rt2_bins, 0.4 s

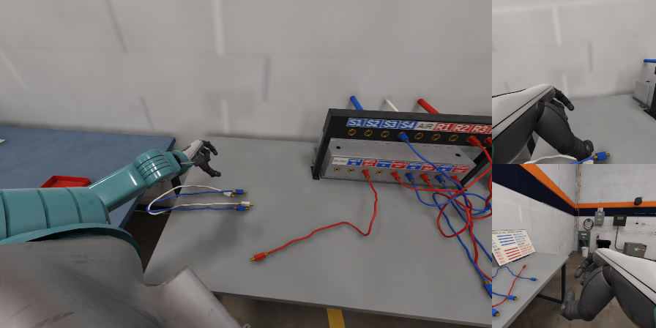R 394 -476 1065, 68 22 -70, 52 -81 25, 17, tips 17 24 106, 17 69 108, 6 43 74. L 403 451 1017, 59 -25 -76, -61 -77 -21, 44, tips 15 -5 123, 16 -85 120, 6 -44 74. Base. Head 42 42. Camera 105 56 1449, 55 50 -67, 67 -74 0

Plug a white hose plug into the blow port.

0 128 128 128 128 128 128 210 128 128 128 128 128 128 128 128 128 138 99 70 131 157 101 205 129 116 119 129 140 125 128 128 128 128 128 128 128 128
